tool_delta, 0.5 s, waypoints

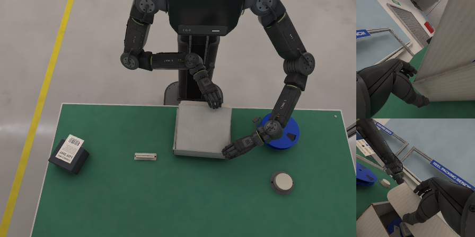R 149 1031 538, 28 76 -58, 33 -65 -69, 57, tips 13 4 104, 18 73 106, 3 74 105, -11 74 102, -23 76 91. L 215 1120 351, -43 89 -14, 81 45 37, 63, tips 13 -1 105, 18 -76 106, 3 -77 105, -11 -78 102, -23 -77 91. Base. Camera 1194, -1 91 41, 100 1 0

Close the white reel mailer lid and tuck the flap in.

R490495537504500501499t499501501i500500500m500499500r500500500l500499500 L493508522501499499493t500500500i500501500m500501500r500501500l500498499 B500500500
